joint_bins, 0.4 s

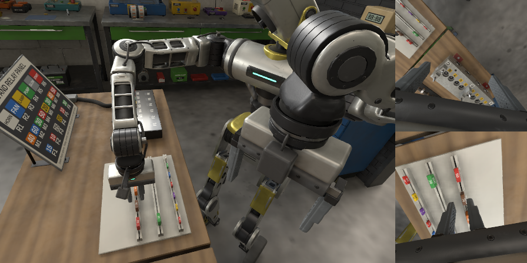R joints 92 26 -111 83 -86 71 -1, 493 -125 80, -1 0 -100, 83 -56 0, 22. L joints 122 37 -99 85 -66 102 -132, 464 192 367, 0 0 -100, 0 100 0, 110. Torso joints 429. Base. Camera 695 229 634, -62 -48 -62, -65 75 8

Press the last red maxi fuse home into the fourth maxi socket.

111 97 130 83 129 124 117 51 128 128 128 128 128 128 128 255 128 128 128 128
